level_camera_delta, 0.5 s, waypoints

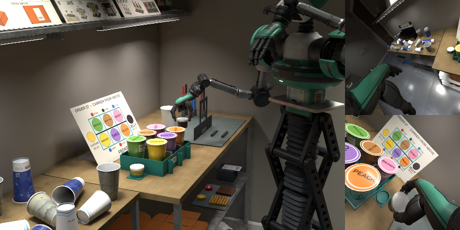R 45 599 2140, 0 100 0, -98 0 18, 54, tips 15 12 124, 24 81 125, 6 82 126, -10 42 56, -22 42 51. L 322 224 1560, 0 100 0, 84 0 54, 96, tips 15 12 123, 21 -106 124, 4 -106 125, -13 -107 122, -28 -104 102. Base. Camera 754, 0 26 97, 100 1 0

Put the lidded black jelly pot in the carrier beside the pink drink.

R458524475500519500485t501523496i499489499m500488498r500500500l500500500 L501500500500500500500 B500500500
